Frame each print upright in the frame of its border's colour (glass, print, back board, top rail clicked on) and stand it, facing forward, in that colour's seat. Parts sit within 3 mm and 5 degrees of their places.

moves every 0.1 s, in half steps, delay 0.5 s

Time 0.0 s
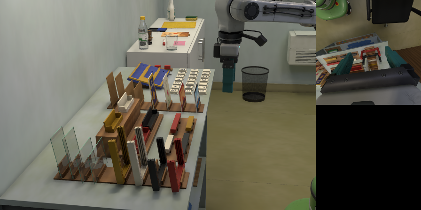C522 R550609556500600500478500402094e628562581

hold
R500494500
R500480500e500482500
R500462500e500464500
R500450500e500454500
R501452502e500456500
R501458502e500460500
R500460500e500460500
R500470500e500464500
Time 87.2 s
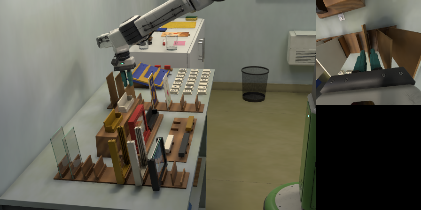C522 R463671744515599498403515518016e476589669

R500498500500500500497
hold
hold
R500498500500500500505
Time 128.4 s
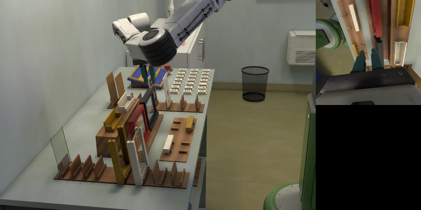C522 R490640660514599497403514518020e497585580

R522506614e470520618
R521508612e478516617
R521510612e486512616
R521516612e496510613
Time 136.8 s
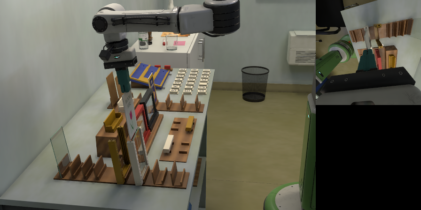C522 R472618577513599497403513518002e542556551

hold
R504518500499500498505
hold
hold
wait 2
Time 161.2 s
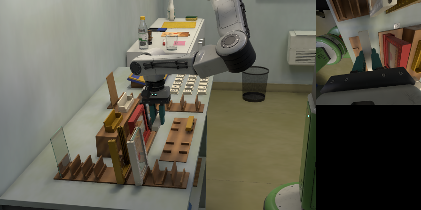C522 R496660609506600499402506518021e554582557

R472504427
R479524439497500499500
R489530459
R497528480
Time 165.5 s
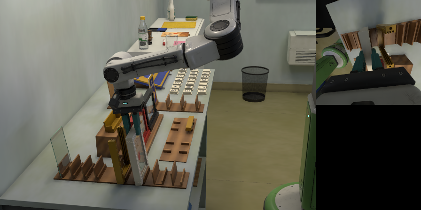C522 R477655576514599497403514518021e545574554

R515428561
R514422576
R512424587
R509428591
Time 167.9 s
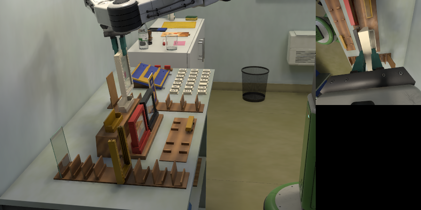C522 R461617681512599498402512518021e473563599

hold
hold
R500498500
R498500501
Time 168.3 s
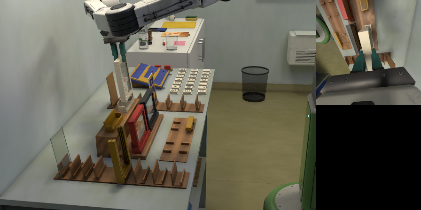C522 R460625686512599498402512518021e470568607

R492502501
R488504502
R488506502
R492506501
R496508500
R498510501
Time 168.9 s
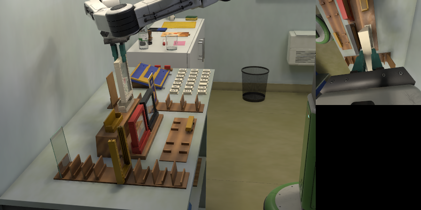C522 R460625686512599498402512518021e471568607

R500512500
R500512500
R502510499
R502506499
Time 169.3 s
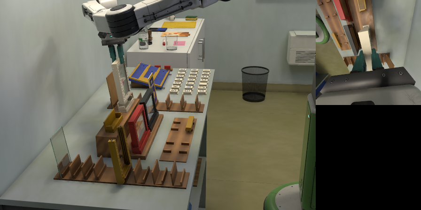C522 R457627687512599498402512518021e470569608

R500502500
hold
hold
hold
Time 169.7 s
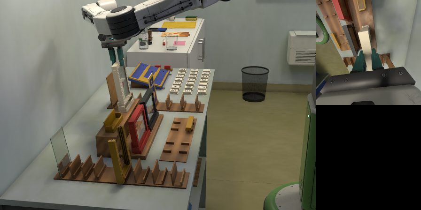C522 R457630687513599498402513518021e471570608

R500504500
R502512499
R502514499e502502499
R502512499
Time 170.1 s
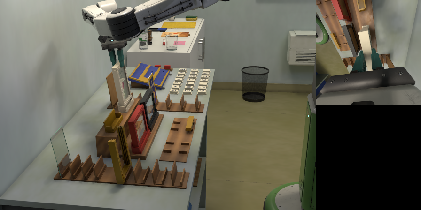C522 R457631687513599498402513518021e471571608

R502512499
R502512499
R500506500
hold
R500504500501500502500
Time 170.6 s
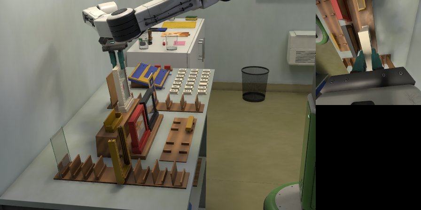C522 R458633686512599498402512518021e471572608

hold
hold
R499506498501500502510
R499506498501500502509
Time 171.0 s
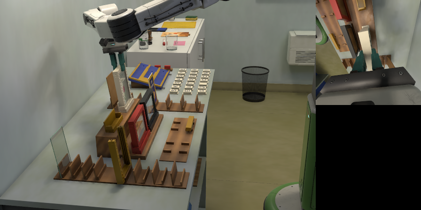C522 R458635687512599498402512518021e472572608

hold
hold
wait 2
R500492500
R500484500
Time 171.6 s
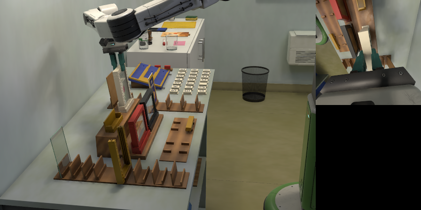C522 R458635687512599498402512518024e471572608

R496472500
R492460497
R485452484
R475450462e502464471
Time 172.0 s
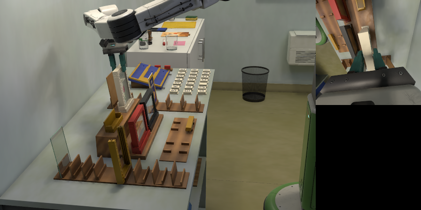C522 R458635686511599498402512518030e472573608

R464458439
R454472417
R449488406499500498500
R447504400e532490443
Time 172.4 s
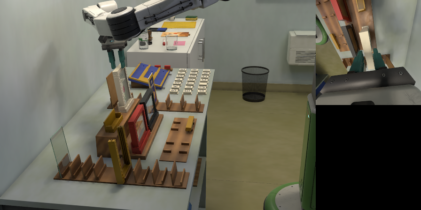C522 R457630686511599498402512518030e471570607

R450514401e531490447
R451520399
R452524401
R452528401499500498500
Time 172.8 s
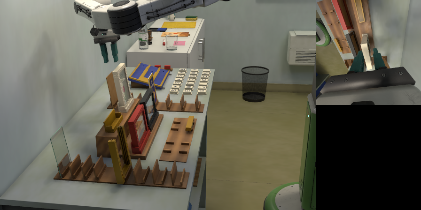C522 R450622674511599498402511518030e474564599

R452530403e520500475
R452530403
R452528401
R452530403
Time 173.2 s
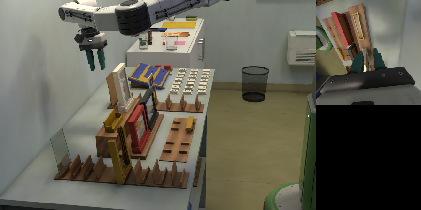C522 R439624653512599498402513518030e480563587

R452532403
R455536404e497504503
R456540406497500499500
R456542406
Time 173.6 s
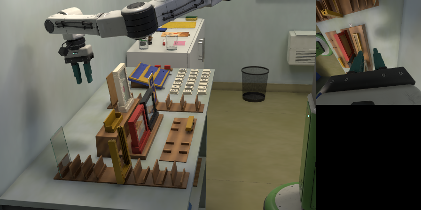C522 R429630632514599498403514518030e485564582

R461548414
R467554425
R479556444
R490552469
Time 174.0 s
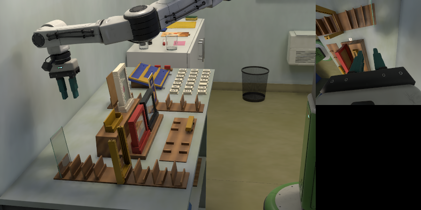C522 R419637611514599498403514518030e487566581

R498544488
R501538497
R502530499
R504524500
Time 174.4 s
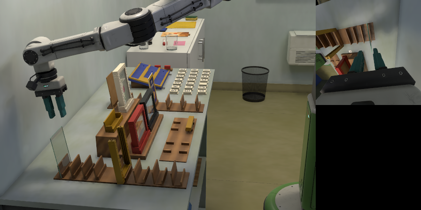C522 R411647592515599497403515518030e483569587

R503516501
hold
hold
R502500499
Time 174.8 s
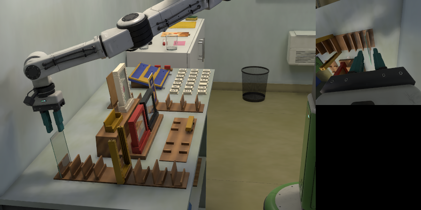C522 R410657588514599497403515518030e481574592

hold
hold
hold
R500498500500500500496
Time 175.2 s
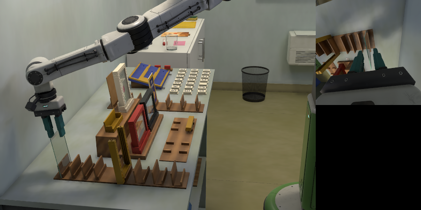C522 R411661588514599497403515518030e481576594

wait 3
R500500500500500500496
hold
R501500502500500500496
hold
R500498500500500500496
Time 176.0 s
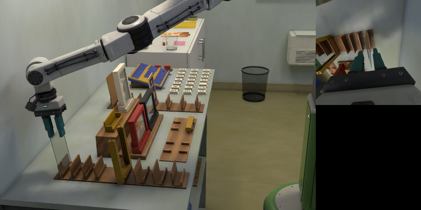C522 R411661588514599497403515518026e481576593

hold
R500498500500500500496
hold
R502500499500500500497
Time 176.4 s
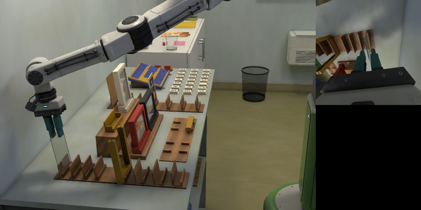C522 R411661588514599497403515518018e481576593

hold
R500500500500500500497
hold
hold
